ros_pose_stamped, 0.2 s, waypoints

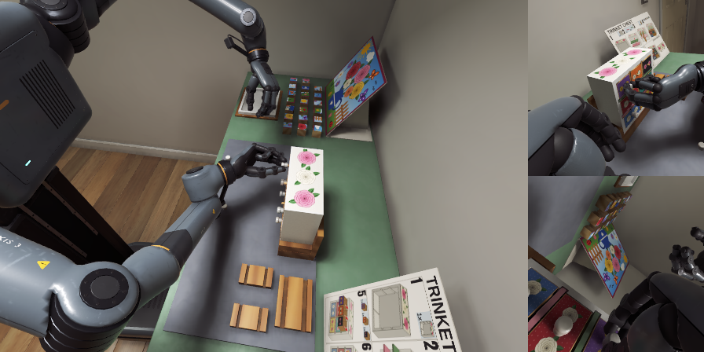R 580 113 198, 100 -7 -3, 7 100 0, 7, tips 16 34 123, 24 58 125, 6 57 125, -14 43 56. L 501 303 240, -27 -32 -91, -76 65 0, 25, tips 17 -26 123, 25 -67 125, 6 -67 124, -13 -40 66. Base. Camera 547 -357 719, -1 64 -77, 100 4 2
right_pose: {position: {x: 0.5799, y: 0.1132, z: 0.1977}, orientation: {x: 0.024, y: 0.717, z: -0.025, w: 0.696}}
right_gripper: {position: 0.0071}
right_thumb: {thumb_x: 0.0160, thumb_y: 0.0337, thumb_z: 0.1232}
right_index: {index_x: 0.0245, index_y: 0.0581, index_z: 0.1251}
right_middle: {middle_x: 0.0056, middle_y: 0.0565, middle_z: 0.1245}
right_ring: {ring_x: -0.0136, ring_y: 0.0428, ring_z: 0.0561}
left_pose: {position: {x: 0.5009, y: 0.3029, z: 0.2398}, orientation: {x: 0.406, y: -0.888, z: 0.090, w: 0.194}}
left_gripper: {position: 0.0249}
left_thumb: {thumb_x: 0.0169, thumb_y: -0.0259, thumb_z: 0.1232}
left_index: {index_x: 0.0254, index_y: -0.0674, index_z: 0.1249}
left_middle: {middle_x: 0.0056, middle_y: -0.0672, middle_z: 0.1244}
left_ring: {ring_x: -0.0131, ring_y: -0.0401, ring_z: 0.0663}
base: {forward: 0.0000, left: 0.0000, turn_left: 0.000}

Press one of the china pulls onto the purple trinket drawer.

right_pose: {position: {x: 0.5838, y: 0.1129, z: 0.1975}, orientation: {x: 0.024, y: 0.717, z: -0.025, w: 0.696}}
right_gripper: {position: 0.0000}
right_thumb: {thumb_x: 0.0198, thumb_y: 0.0582, thumb_z: 0.1132}
right_index: {index_x: 0.0235, index_y: 0.0430, index_z: 0.1192}
right_middle: {middle_x: 0.0056, middle_y: 0.0455, middle_z: 0.1187}
right_ring: {ring_x: -0.0135, ring_y: 0.0428, ring_z: 0.0560}
left_pose: {position: {x: 0.5009, y: 0.3028, z: 0.2398}, orientation: {x: 0.406, y: -0.888, z: 0.090, w: 0.194}}
left_gripper: {position: 0.0252}
left_thumb: {thumb_x: 0.0170, thumb_y: -0.0260, thumb_z: 0.1232}
left_index: {index_x: 0.0250, index_y: -0.0674, index_z: 0.1249}
left_middle: {middle_x: 0.0056, middle_y: -0.0674, middle_z: 0.1244}
left_ring: {ring_x: -0.0132, ring_y: -0.0401, ring_z: 0.0664}
